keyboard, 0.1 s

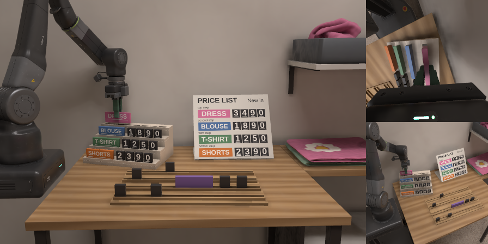R -263 267 1438, 0 100 0, 29 0 96, 11. Base. Camera 1225, 0 20 98, 100 1 0

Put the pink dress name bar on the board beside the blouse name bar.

> a1 f2 x11
